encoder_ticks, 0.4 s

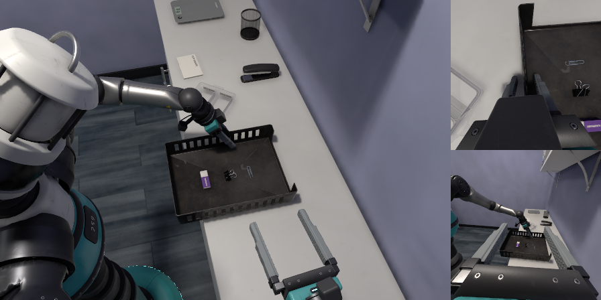R joints 39 35 -9 92 -57 88 -52, 408 -93 367, -7 99 -9, 100 7 -5, 80. L joints 7 60 -20 97 -129 54 -161, 437 363 27, 49 -5 -87, -2 -100 4, 36. Torso joints 212. Camera 256 -328 946, 14 57 -81, 97 -24 0
2487,2444,1948,3094,1400,3051,1457,80,2123,2729,1817,3157,584,2660,217,36,212

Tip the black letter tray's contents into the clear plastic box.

2487,2444,1948,3094,1400,3051,1457,80,2123,2728,1816,3157,584,2660,218,2,212
